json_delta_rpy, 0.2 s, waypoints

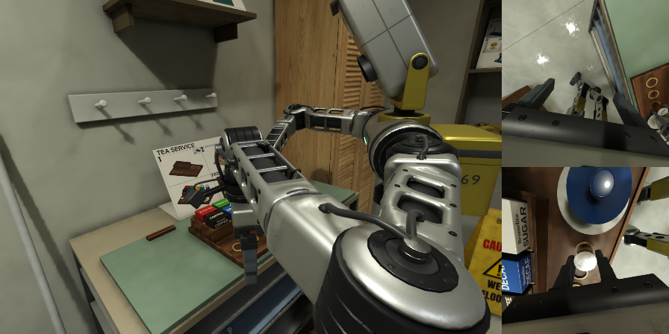R 388 -36 69, -1 0 -100, -100 0 1, 37. L 321 294 198, 0 0 -100, 44 -90 0, 110. Base. Camera 169 664 501, 33 -89 -31, -94 -33 -4

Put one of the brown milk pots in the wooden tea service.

{"right": {"position": {"x": 0.8, "y": -0.2, "z": -2.4}, "rotation": {"roll": 0.2, "pitch": -0.4, "yaw": -0.4}, "grip": 0.32}, "left": {"position": {"x": -0.1, "y": 0.1, "z": -0.1}}}
